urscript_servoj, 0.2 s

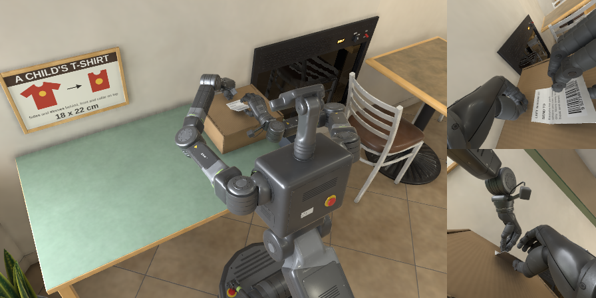R joints 76 41 -86 131 -26 -91 87, 543 -113 153, 85 -2 -53, 53 -2 85, 27, tips 14 25 124, 21 66 125, 4 67 125, -12 67 122, -27 69 109. L joints 90 6 -65 57 83 -55 -17, 654 -105 126, 11 -21 -97, -46 85 -24, 0, tips 14 -43 124, 22 -52 126, 4 -50 125, -13 -51 122, -27 -53 109. Torso joints 189. Base. Camera -487 655 1157, 59 -38 -71, -51 -86 4
servoj([1.3192, 0.7124, -1.4928, 2.2853, -0.4483, -1.5797, 1.5208]) # right
rq_move(184) # right
set_thumb([0.014, 0.025, 0.124]) # right
set_index([0.021, 0.066, 0.125]) # right
set_middle([0.004, 0.067, 0.125]) # right
set_ring([-0.012, 0.067, 0.122]) # right
set_little([-0.027, 0.069, 0.109]) # right
servoj([1.5779, 0.0963, -1.1402, 0.9955, 1.4541, -0.9678, -0.3029]) # left
rq_move(255) # left
set_thumb([0.014, -0.043, 0.124]) # left
set_index([0.022, -0.052, 0.126]) # left
set_middle([0.004, -0.050, 0.125]) # left
set_ring([-0.013, -0.051, 0.122]) # left
set_little([-0.027, -0.053, 0.109]) # left
set_torso([0.189])
set_base([0.000, 0.000, 0.0000])

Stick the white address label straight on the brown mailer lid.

servoj([1.3249, 0.7350, -1.4794, 2.3342, -0.4225, -1.5919, 1.4999]) # right
rq_move(177) # right
set_thumb([0.015, 0.024, 0.124]) # right
set_index([0.021, 0.068, 0.125]) # right
set_middle([0.004, 0.068, 0.125]) # right
set_ring([-0.012, 0.068, 0.122]) # right
set_little([-0.027, 0.071, 0.109]) # right
servoj([1.5767, 0.0964, -1.1406, 0.9969, 1.4532, -0.9670, -0.3022]) # left
set_thumb([0.014, -0.046, 0.122]) # left
set_index([0.021, -0.049, 0.125]) # left
set_middle([0.005, -0.050, 0.125]) # left
set_base([0.000, 0.000, -0.0001])
